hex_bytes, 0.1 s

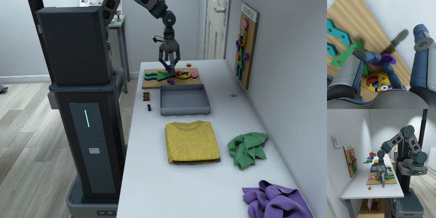R 16 595 1394, 0 100 0, 98 0 18, 10, tips 0 -14 157, 98 0 156, 0 15 157, -98 0 156. Base. Camera 644, -2 54 84, 100 3 0

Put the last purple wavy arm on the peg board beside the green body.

8027FE8098008007B9FFF800800800800800800800800800800800800800800800
